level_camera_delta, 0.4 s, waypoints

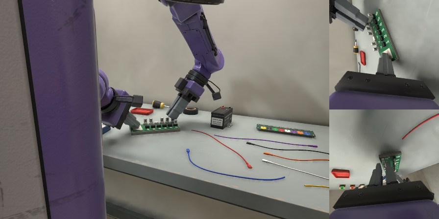R 28 195 705, -56 82 -15, 26 0 -97, 15. L -89 210 649, 40 64 66, -34 77 -55, 0. Camera 236, 0 25 97, 100 -1 0

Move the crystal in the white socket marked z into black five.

R501503503500500500485 L500518500496500502500
